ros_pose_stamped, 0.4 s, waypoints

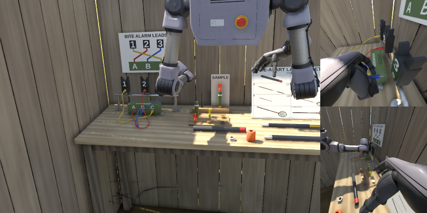R 298 -123 304, -41 32 -85, 52 85 7, 96, tips 15 -12 123, 26 105 124, 5 106 125, -16 106 122, -40 102 103. L 378 450 130, 44 11 -89, 39 -92 8, 1, tips 15 -34 108, 22 -55 110, 5 -45 64, -12 -42 57, -28 -39 52. Base. Camera -1261 -185 696, 87 35 -34, 35 -93 -6
right_pose: {position: {x: 0.2979, y: -0.1230, z: 0.3042}, orientation: {x: -0.249, y: -0.930, z: -0.106, w: 0.249}}
right_gripper: {position: 0.0960}
right_thumb: {thumb_x: 0.0150, thumb_y: -0.0121, thumb_z: 0.1231}
right_index: {index_x: 0.0259, index_y: 0.1055, index_z: 0.1244}
right_middle: {middle_x: 0.0050, middle_y: 0.1064, middle_z: 0.1253}
right_ring: {ring_x: -0.0161, ring_y: 0.1062, ring_z: 0.1217}
right_little: {little_x: -0.0397, little_y: 0.1020, little_z: 0.1032}
left_pose: {position: {x: 0.3784, y: 0.4504, z: 0.1297}, orientation: {x: -0.951, y: -0.201, z: -0.235, w: 0.008}}
left_gripper: {position: 0.0007}
left_thumb: {thumb_x: 0.0150, thumb_y: -0.0343, thumb_z: 0.1080}
left_index: {index_x: 0.0216, index_y: -0.0550, index_z: 0.1099}
left_middle: {middle_x: 0.0050, middle_y: -0.0450, middle_z: 0.0637}
left_ring: {ring_x: -0.0117, ring_y: -0.0422, ring_z: 0.0569}
left_little: {little_x: -0.0276, little_y: -0.0394, little_z: 0.0520}
base: {forward: 0.0000, left: 0.0000, turn_left: 0.000}

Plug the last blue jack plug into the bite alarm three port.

right_pose: {position: {x: 0.2981, y: -0.1230, z: 0.3042}, orientation: {x: -0.249, y: -0.930, z: -0.106, w: 0.248}}
right_thumb: {thumb_x: 0.0150, thumb_y: -0.0120, thumb_z: 0.1231}
right_index: {index_x: 0.0259, index_y: 0.1054, index_z: 0.1244}
right_middle: {middle_x: 0.0050, middle_y: 0.1063, middle_z: 0.1253}
right_ring: {ring_x: -0.0161, ring_y: 0.1062, ring_z: 0.1218}
left_pose: {position: {x: 0.4002, y: 0.4543, z: 0.1307}, orientation: {x: -0.951, y: -0.185, z: -0.247, w: 0.002}}
left_gripper: {position: 0.0000}
left_thumb: {thumb_x: 0.0169, thumb_y: -0.0389, thumb_z: 0.1069}
left_index: {index_x: 0.0215, index_y: -0.0506, index_z: 0.1075}
left_middle: {middle_x: 0.0050, middle_y: -0.0450, middle_z: 0.0638}
left_ring: {ring_x: -0.0118, ring_y: -0.0421, ring_z: 0.0570}
left_little: {little_x: -0.0278, little_y: -0.0393, little_z: 0.0521}
base: {forward: -0.0001, left: 0.0000, turn_left: 0.000}
